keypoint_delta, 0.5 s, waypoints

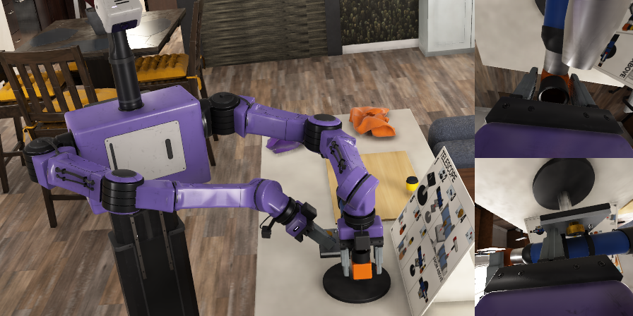R 122 907 1378, 71 71 -4, 6 0 100, 0. L 180 889 1234, 1 100 1, 100 -1 -5, 62. Base. Camera 1064, -5 43 90, 99 12 0

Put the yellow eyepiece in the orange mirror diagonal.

R500496500500501496500501505 L500500501 B500500500
